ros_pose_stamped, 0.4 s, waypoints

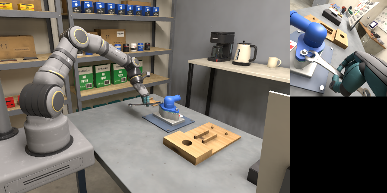R 508 50 891, 15 -6 -99, -32 -95 0, 4, tips 15 26 91, 15 48 91, 5 37 55. Base. Camera -43 -661 1266, 57 75 -34, 80 -60 2
pose: {position: {x: 0.5079, y: 0.0498, z: 0.8914}, orientation: {x: 0.984, y: -0.160, z: 0.081, w: 0.016}}
gripper: {position: 0.0042}
thumb: {thumb_x: 0.0150, thumb_y: 0.0261, thumb_z: 0.0911}
index: {index_x: 0.0153, index_y: 0.0482, index_z: 0.0912}
middle: {middle_x: 0.0050, middle_y: 0.0375, middle_z: 0.0545}
base: {forward: 0.0000, left: 0.0000, turn_left: 0.000}

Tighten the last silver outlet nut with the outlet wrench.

pose: {position: {x: 0.5187, y: 0.0499, z: 0.8914}, orientation: {x: 0.984, y: -0.159, z: 0.080, w: 0.017}}
gripper: {position: 0.0000}
thumb: {thumb_x: 0.0152, thumb_y: 0.0298, thumb_z: 0.0897}
index: {index_x: 0.0158, index_y: 0.0442, index_z: 0.0892}
middle: {middle_x: 0.0050, middle_y: 0.0375, middle_z: 0.0547}
base: {forward: 0.0000, left: 0.0008, turn_left: 0.000}
